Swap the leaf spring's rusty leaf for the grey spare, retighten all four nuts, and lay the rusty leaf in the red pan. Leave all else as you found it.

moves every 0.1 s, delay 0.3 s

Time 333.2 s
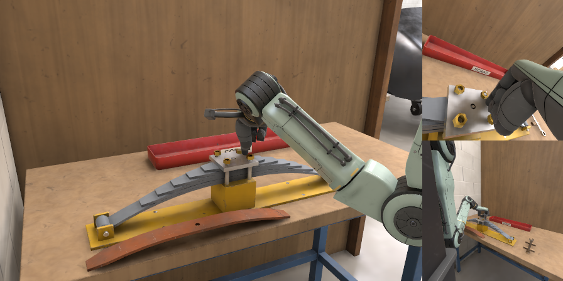C521 R523592473502597526511474596000t527553596i523557649m508552589r486549580e588585390

R495500521
R506500521
R515499515
R521500508
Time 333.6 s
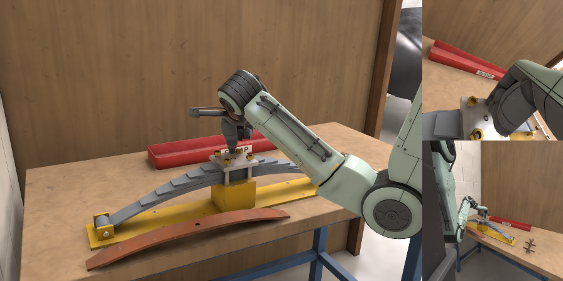C521 R517592479503597525511475596000t527553596i523557649m508552589r486549580e581584394

R522500497
R520500487
R517499479
R514499473
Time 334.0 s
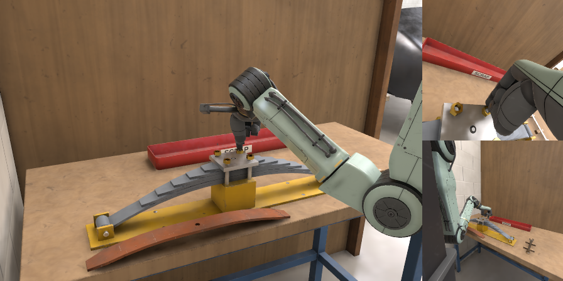C521 R525592483502597525511475596000t527553596i523557649m508552589r486549580e586584393

R513500471
R512500471
R507500477
R502500484
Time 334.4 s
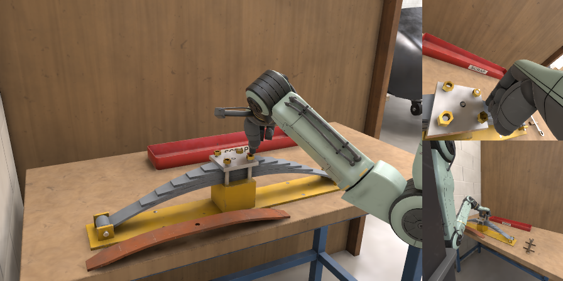C521 R532592472502597526511474596000t527553596i523557649m508552589r486549580e595585386

R496501485
R490501484
R486500488
R483500494
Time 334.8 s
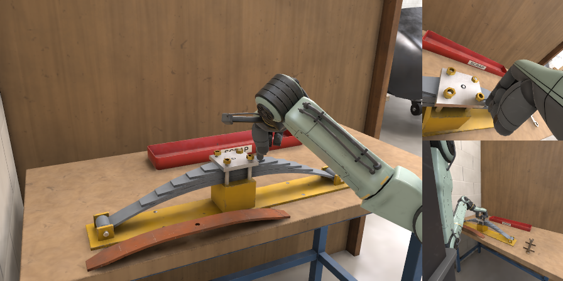C521 R533592463502597526511474596000t527553596i523557649m508552589r486549580e600585383

R482500501
R483500508
R490500514
R498500517
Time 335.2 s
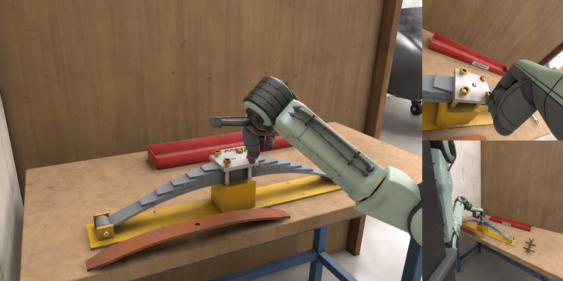C521 R526592460503597526511474596000t527553596i523557649m508552589r486549580e595585385

R505500514
R510500510
R513500506i499502501
R514500503
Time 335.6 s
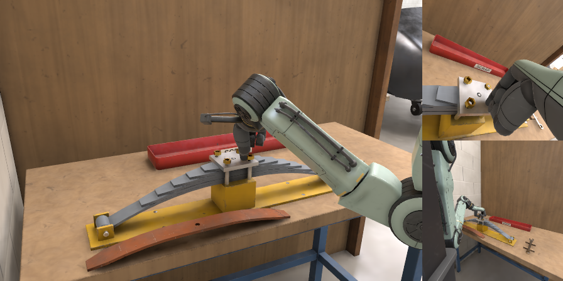C521 R524592466503597525511475596000t527553596i524555648m508552589r486549580e591585388

R513500499i500501500
R512500495
R510500490
R509500488
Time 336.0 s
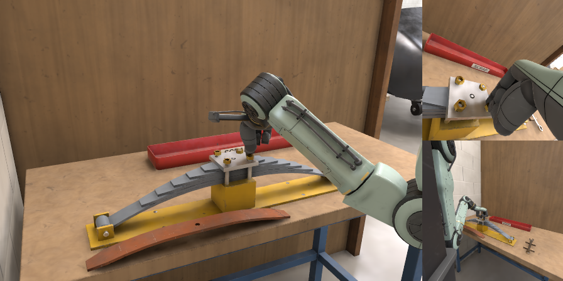C521 R529592468503597525511475596000t527553596i523560650m508552589r486549580e594585386

R507500489
R505500493i499501500
R503500497
Ri500502501
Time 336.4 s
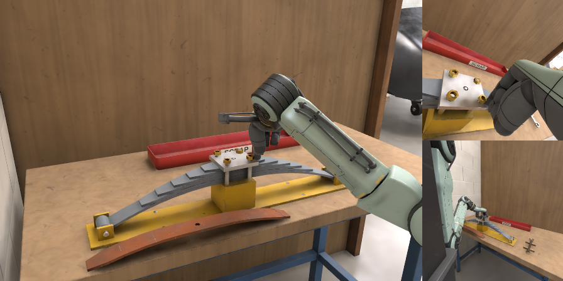C521 R533592464503597526511474596000t527553596i523557649m508552589r486549580e599585383

hold
Ri500501500
R499500499
R494500497
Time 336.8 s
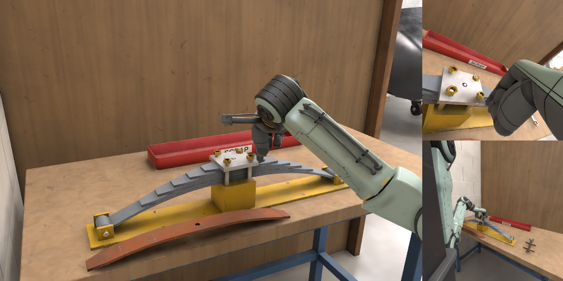C521 R534592463503597526511474596000t527553596i523558649m508552589r486549580e600585383

R488500495
R486500494
R486500495
R485500500
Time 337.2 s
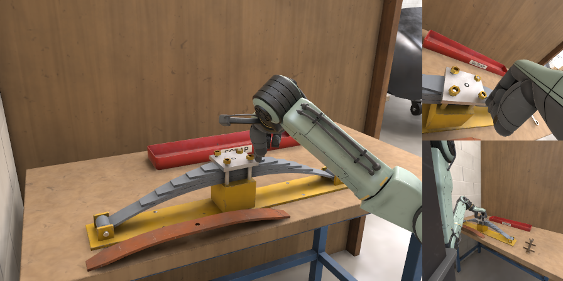C521 R531592462503597526511474596000t527552597i523556649m508552589r486549580e598585384

R485500506
R491500511
R499500513
R505500513i499502501
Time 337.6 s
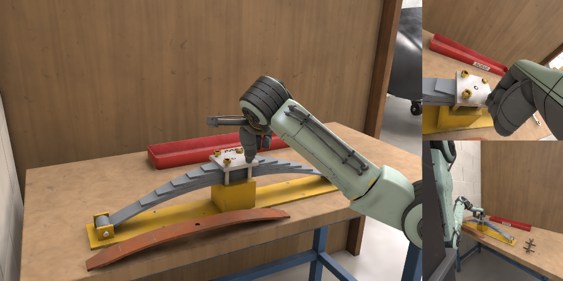C521 R525592462503597526511474596000t527552597i524556648m508552589r486549580e593585386

R509500511
R512500508
R515500504i499506502
R518500499i498509503
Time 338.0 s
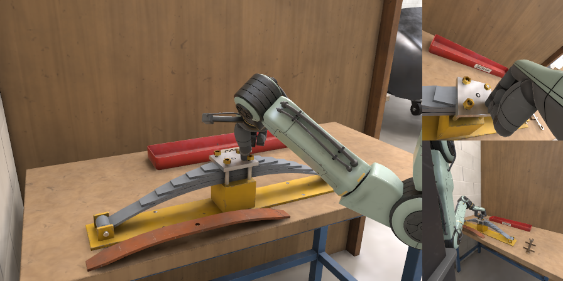C521 R525592467502597525511475596000t527552597i524552647m508552589r486549580e592585387

R518500494
R511500490i500501500
R504500489
R499500489i500497499
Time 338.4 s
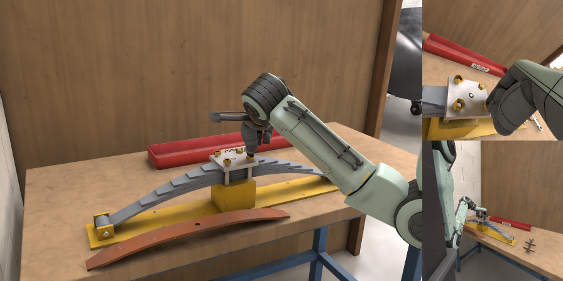C521 R530592467503597525511474596000t527553596i522562650m508552589r486549580e595585385

R496501489i500497499
R491500490i501495499
R486500493i501495499
R482500499i501496499
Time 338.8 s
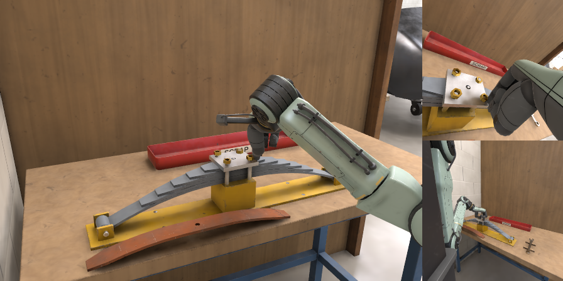C521 R531592463503597526511474596000t527553596i522563651m508552589r486549580e598585384

R479500506i501495498
R486500513i500498499
R497500515i500497499
R506500513i500500501
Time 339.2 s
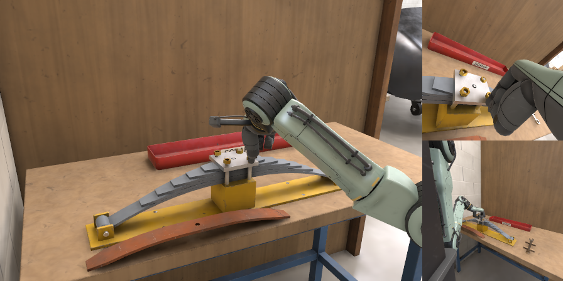C521 R525592461503597526511474596000t527553596i523557649m508552589r486549580e594585386

R509500510i500501500
R512500507i499503501
R515500504i499502501
R518500500i499502500
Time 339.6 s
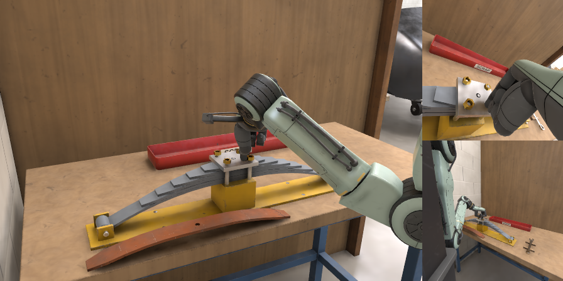C521 R524592467502597525511475596000t527552597i524553647m508552589r486549580e592585387

R517499494i500501500
R510500489i500498499
R504500488i500496499
R499500488
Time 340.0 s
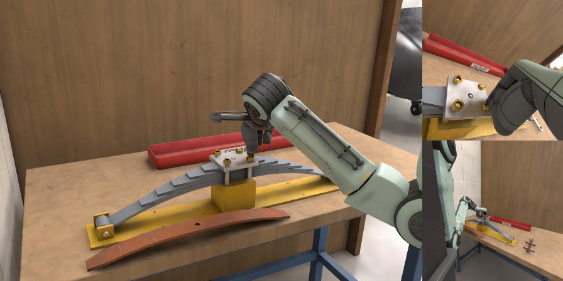C521 R530592468502597525511475596000t527553596i523560649m508552589r486549580e595585386

R495501489i501494498
R491500490i501495498
R487500493
R484500499
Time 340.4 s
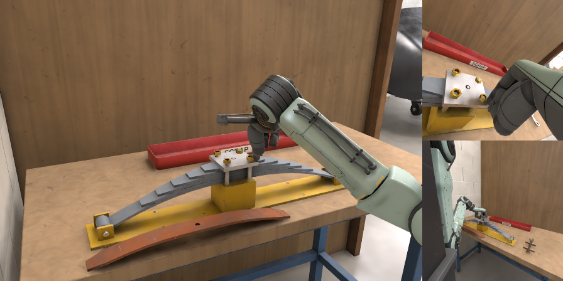C521 R531592463503597526511474596000t527553596i523558649m508552589r486549580e598585384

R486501505i500502501
R492500511
R499500514i499503501
R504500513i499502501
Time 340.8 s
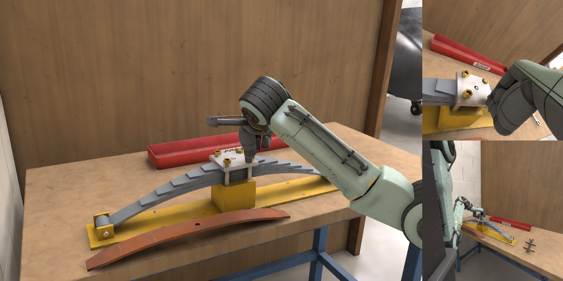C521 R525592462503597526511474596000t527553596i524556648m508552589r486549580e594585386

R508500511
R512500508
R515500504i499506502
R517500499i499503501
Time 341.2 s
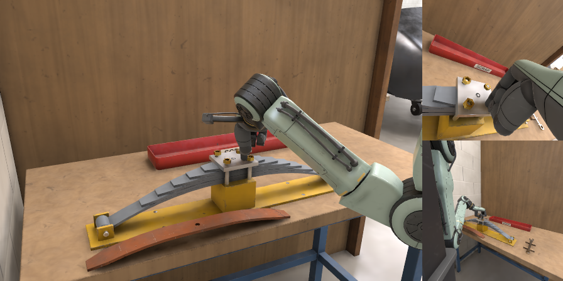C521 R525592467502597525511475596000t527553596i524553647m508552589r486549580e592585387

R514500494i500499500
R511500490i500499500
R508500489i500498499
R506500491i500498499
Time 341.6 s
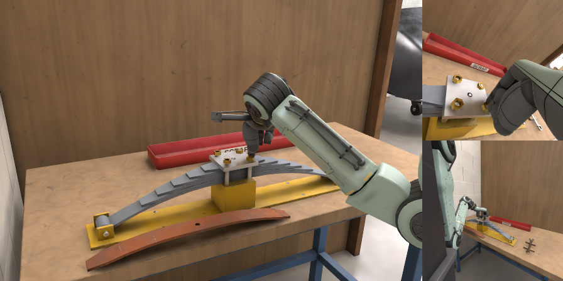C521 R531592467502597525511475596000t527553596i523561650m508552589r486549580e596585385

R505500495
R503500498i500498500
Ri500499500
hold
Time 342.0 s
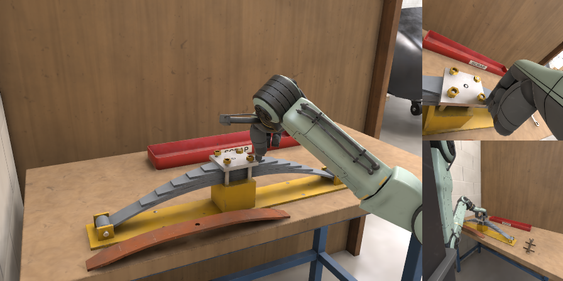C521 R533592464502597526511474596000t527553596i523558649m508552589r486549580e600585383

hold
R494500497
R489500494
R486500493
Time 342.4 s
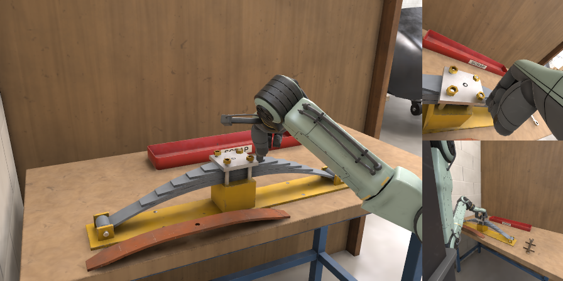C521 R533592463503597526511474596000t527553596i523558649m508552589r486549580e600585383

R486500495
R484500500i500501500
R485500506
R491500511
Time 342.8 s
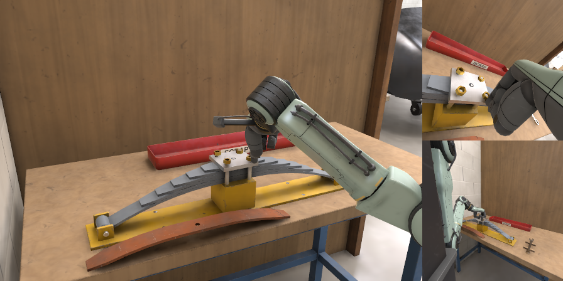C521 R528592461503597526511474596000t527553596i523557649m508552589r486549580e597585385

R499500514i500502501
R505500513i499504502
R508500511i499504502
R512500508
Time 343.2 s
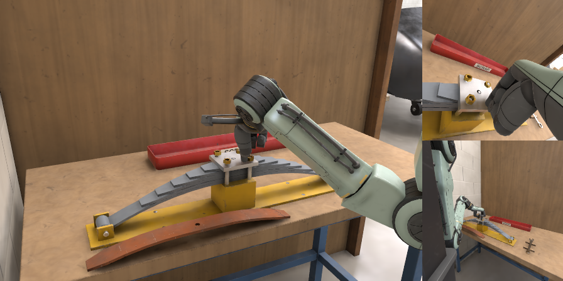C521 R524592465503597525511474596000t527553596i524554647m508552589r486549580e592585387

R515500504i499505502
R516500498
R513500494
R508500491i500497499
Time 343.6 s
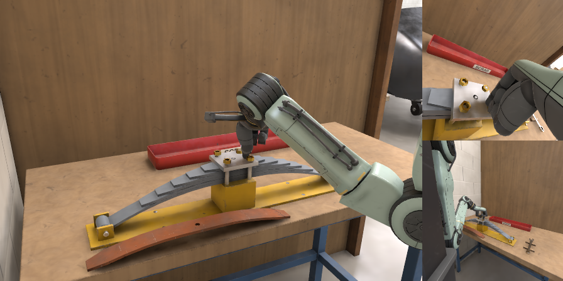C521 R527592468503597525511475596000t527553596i523561650m508552589r486549580e593585387

R504500489i500498499
R500500489i500497499
R496500488
R490500489
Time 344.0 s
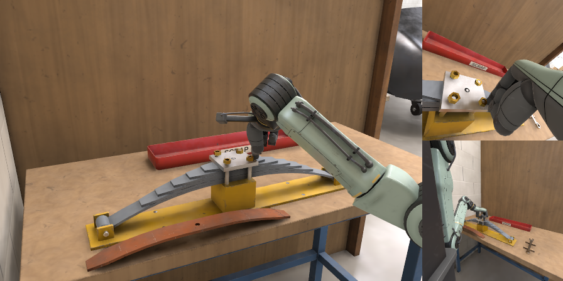C521 R532592465503597526511474596000t527553596i523560650m508552589r486549580e597585384

R486500493
R484501499
R485501506
R491500511
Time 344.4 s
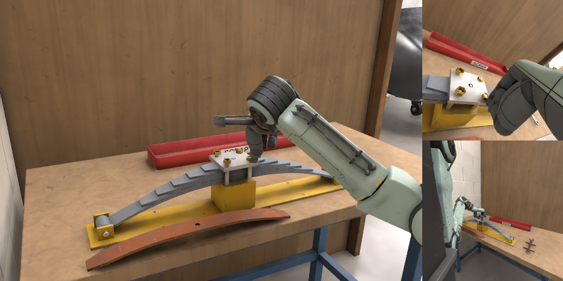C521 R528592461503597526511474596000t527553596i523557649m508552589r486549580e597585385

R499499514i500501500
R505499513
R509500511
R512500508
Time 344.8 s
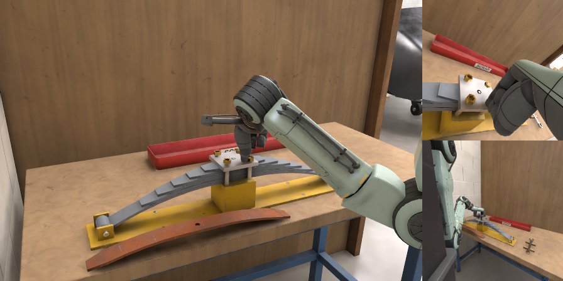C521 R524592464503597525511475596000t527552597i524554648m508552589r486549580e592585387

R514501504
R516502498i499504501
R514501493i499503501
R509501490i499501500
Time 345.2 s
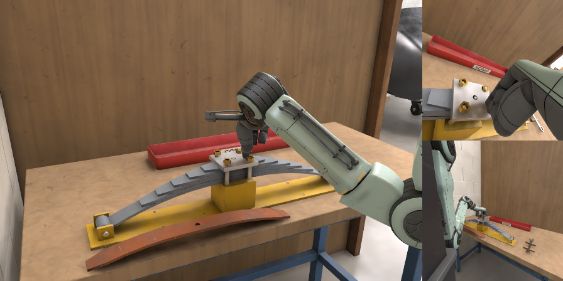C521 R527592468502597526511474596000t527552597i523558649m508552589r486549580e593585387

R505501488
R502500485i500498499
R499500483
R492500487
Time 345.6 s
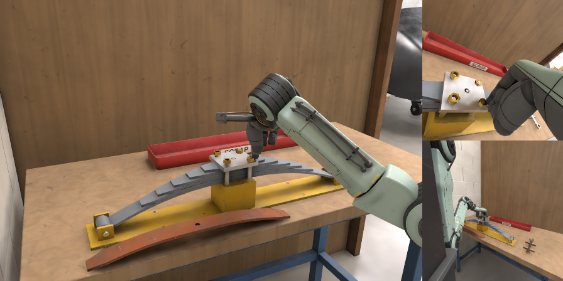C521 R532592465503597526511474596000t527553596i523560650m508552589r486549580e597585384

R485500493
R482500501
R483501508
R490500514
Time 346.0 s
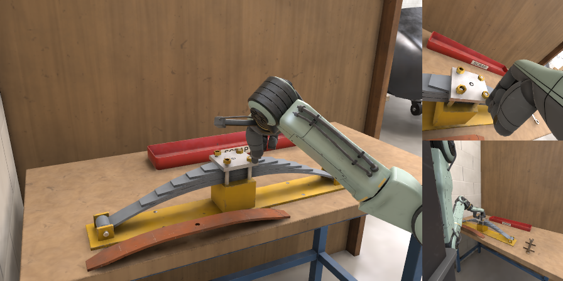C521 R528592459502597526511474596000t527553597i523557649m508552589r486549580e597585385

R498500516
R505500514
R510500510
R512499506i500502501
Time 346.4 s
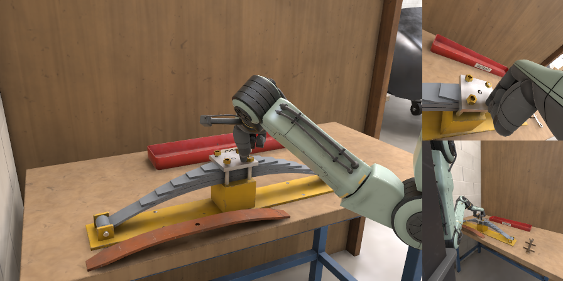C521 R523592465503597525511474596000t527553597i523557649m508552589r486549580e591585387

R515500503
R516501498i500502501
R514501494i500499500
R510500490i500497499
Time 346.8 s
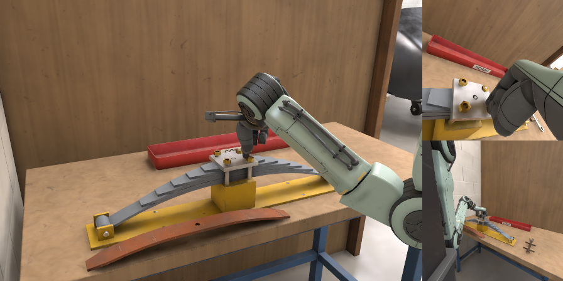C521 R527592468503597525511474596000t527553596i523559650m508552589r486549580e593585387

R507500489
R506500491i500498499
R505500494
R503500497
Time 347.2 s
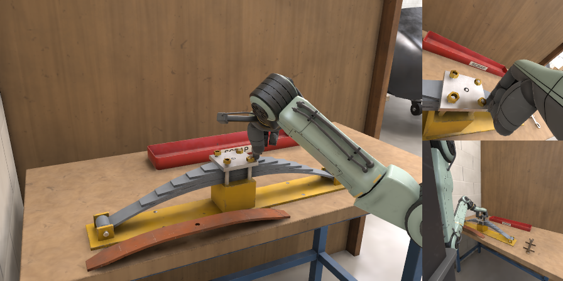C521 R532592465502597526511474596000t527553596i523558649m508552589r486549580e598585384

Ri500502501
hold
hold
R497500495i500501500
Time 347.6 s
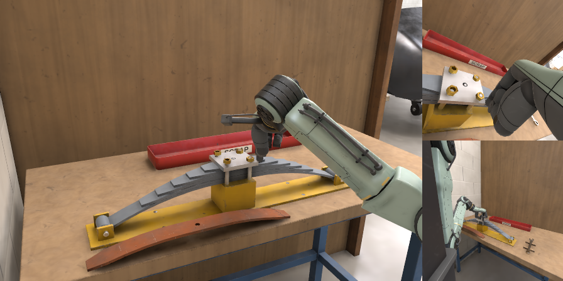C521 R534592463502597526511474596000t527552597i523556649m508552589r486549580e600585383

R492500490
R487500490
R482500494
R481500501
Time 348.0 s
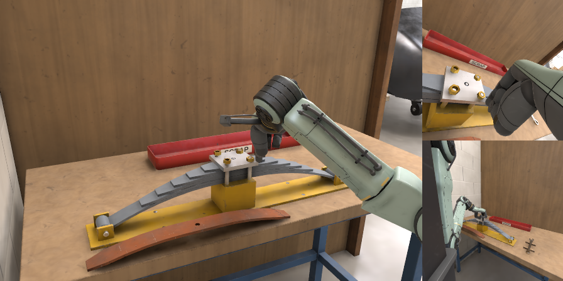C521 R532592461503597526511474596000t527553596i524557649m508552589r486549580e600585383

R483500508
R491500514
R499500517
R505499514
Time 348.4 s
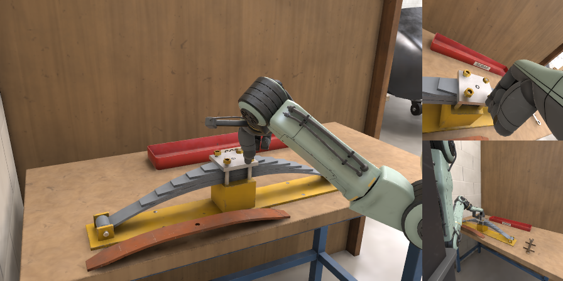C521 R524592461503597526511474596000t527552597i524557649m508552589r486549580e593585386

R509499510i499502501
R513500507i499502501
R514501503i499503501
R515502498
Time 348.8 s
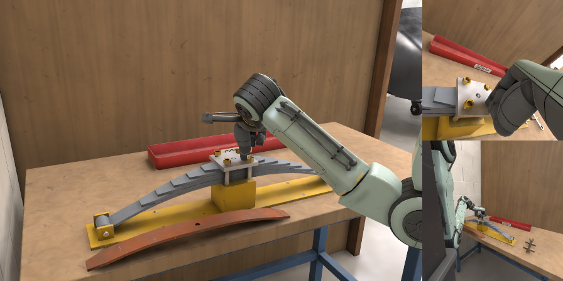C521 R525592467502597525511475596000t527552597i524555648m508552589r486549580e592585387

R514502494
R511500490
R507500488i500497499
R500500484i500497499
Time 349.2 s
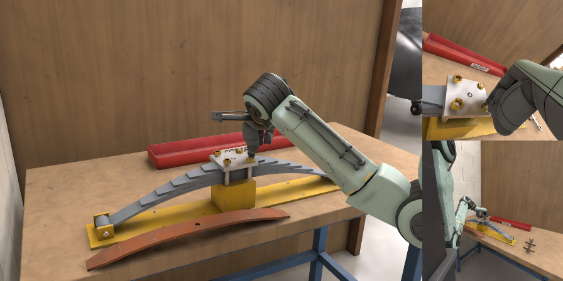C521 R531592467502597525511475596000t527553596i523560650m508552589r486549580e596585385

R492500481i500499500
R481500481
R471500483
R466499486
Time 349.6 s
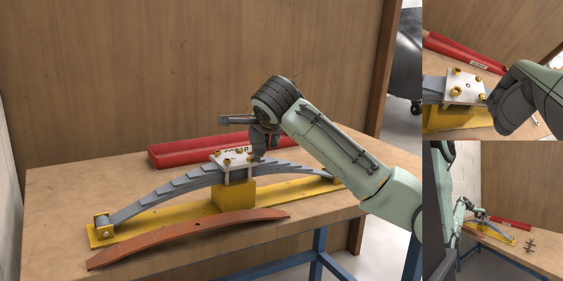C521 R531592460503597526511474596000t527553596i523558649m508552589r486549580e599585384

R467499488
R475500492
R483499497
R486499504
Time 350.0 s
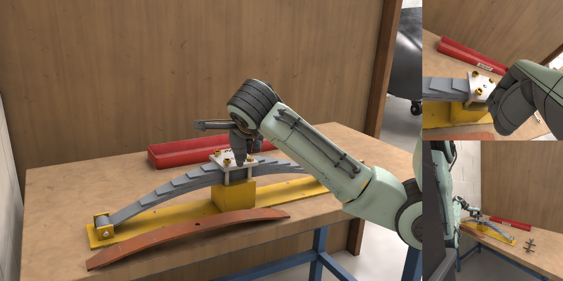C521 R517592454503597526511474596000t527553596i523557649m508552589r486549580e589585387

R485500509
R488501514
R493500518
R501500518
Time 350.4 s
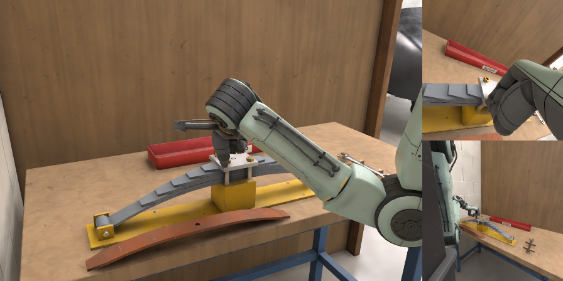C521 R510592455503597526511474596000t527553596i523557649m508552589r486549580e582584389

R509499516
R515499512
R517499506
R518500499
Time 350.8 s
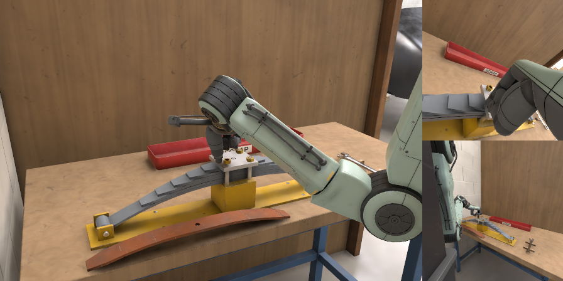C521 R510592462503597525511475596000t527553596i523557649m508552589r486549580e580584391

R517500492
R512500486
R507501482
R499501482
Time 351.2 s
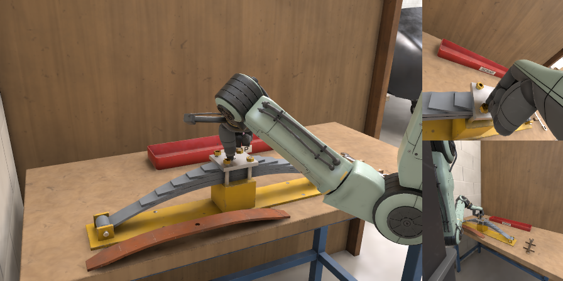C521 R517592462502597525511475596000t527553596i523557649m508552589r486549580e587585389

R492500484
R486500488
R482501494
R481500501
